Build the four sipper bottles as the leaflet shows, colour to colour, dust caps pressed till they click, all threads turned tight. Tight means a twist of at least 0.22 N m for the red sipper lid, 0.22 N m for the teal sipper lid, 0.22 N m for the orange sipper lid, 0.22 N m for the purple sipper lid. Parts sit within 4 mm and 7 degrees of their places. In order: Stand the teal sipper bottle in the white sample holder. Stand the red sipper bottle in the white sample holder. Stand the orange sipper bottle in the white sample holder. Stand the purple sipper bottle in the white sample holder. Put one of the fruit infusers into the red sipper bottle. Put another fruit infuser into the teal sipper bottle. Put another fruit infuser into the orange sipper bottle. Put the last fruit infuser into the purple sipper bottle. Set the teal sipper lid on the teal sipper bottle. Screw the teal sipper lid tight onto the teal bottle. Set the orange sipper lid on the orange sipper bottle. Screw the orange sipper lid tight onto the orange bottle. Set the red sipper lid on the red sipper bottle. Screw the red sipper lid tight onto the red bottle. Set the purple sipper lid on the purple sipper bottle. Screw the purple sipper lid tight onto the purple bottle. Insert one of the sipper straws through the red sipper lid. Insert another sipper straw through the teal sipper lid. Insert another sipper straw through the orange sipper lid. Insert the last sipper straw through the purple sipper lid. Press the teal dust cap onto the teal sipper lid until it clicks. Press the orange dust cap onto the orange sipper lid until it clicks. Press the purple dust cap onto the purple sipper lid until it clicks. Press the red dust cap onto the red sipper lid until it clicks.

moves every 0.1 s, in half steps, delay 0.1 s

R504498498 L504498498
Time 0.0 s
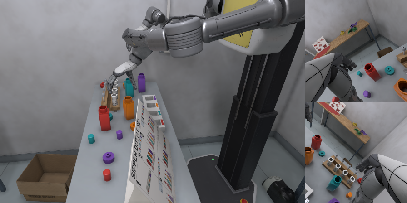C531 R479590574500600500404500473104t509490633i525612635m507613635r489613631e574584604 L465610468500600500596500527104t509510633i525388635m506387635r489387631e526533399

B499505494
B498518481
B497532466
B496540458
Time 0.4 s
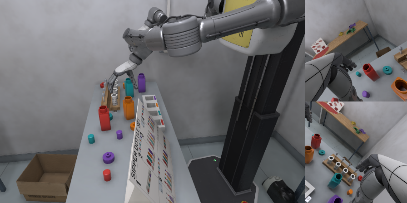C531 R486591576501600499402500479104t509490633i525612635m507613635r489613631e584584600 L467610471500600499598500521104t509510633i525388635m506387635r489387631e524533397

B495538461
B496528472
B499512487
R492508515
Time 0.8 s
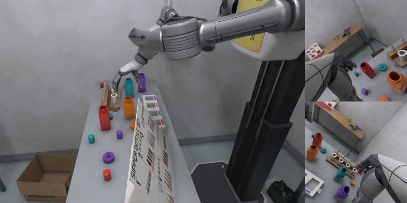C531 R500589573500600500401500487104t509490633i525612635m507613635r489613631e598584591 L472610470500600501599500513104t509510633i525388635m506387635r489387631e521533395

hold
hold
L507494493
hold
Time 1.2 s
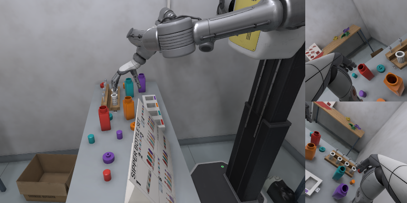C531 R498590576500600499401500487104t509490633i525612635m507613635r489613631e598584592 L470610473500600500599500513104t509510633i525388635m506387635r489387631e521533395

hold
hold
hold
hold
